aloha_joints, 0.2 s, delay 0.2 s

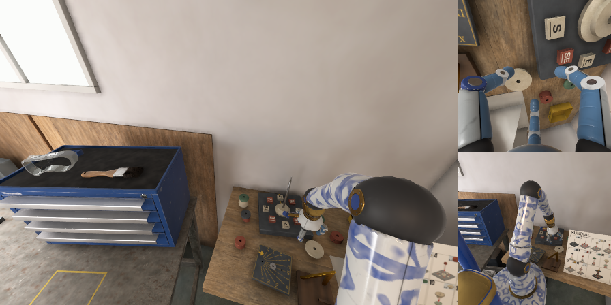R joints 8 24 5 117 -20 29 46, 512 -63 105, 19 -14 -97, 82 -52 24, 76, tips 0 -46 147, 40 23 146, -40 23 146. Torso joints 575. Base. Camera 27 172 771, 82 19 -53, 23 -97 0
[0.141, 0.425, 0.087, 2.036, -0.352, 0.501, 0.799, 0.54, 0.000, -0.046, 0.147, 0.040, 0.023, 0.146, -0.040, 0.023, 0.146, 0.575, 0.000, 0.000, 0.000]

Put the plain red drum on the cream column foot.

[0.164, 0.352, 0.327, 2.185, -0.399, 0.426, 0.509, 0.53, 0.000, -0.046, 0.146, 0.040, 0.023, 0.146, -0.040, 0.023, 0.146, 0.575, 0.000, 0.000, 0.000]
